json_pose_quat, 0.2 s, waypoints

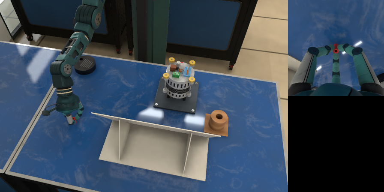R 534 404 29, 0 0 -100, -43 -90 0, 10, tips 0 -14 152, 12 7 152, -11 6 152. Base. Camera 614 1116 981, -33 -53 -78, -84 54 -1
{"arm": {"position": [0.534, 0.404, 0.029], "rotation": [0.001, -0.976, 0.219, 0.001], "gripper": 0.010, "thumb": [0.000, -0.014, 0.152], "index": [0.012, 0.007, 0.152], "middle": [-0.011, 0.006, 0.152]}, "base": [0.000, 0.000, 0.000]}

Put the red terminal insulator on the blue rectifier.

{"arm": {"gripper": 0.000, "thumb": [0.000, -0.003, 0.147], "index": [-0.002, -0.001, 0.144], "middle": [0.002, -0.001, 0.144]}}
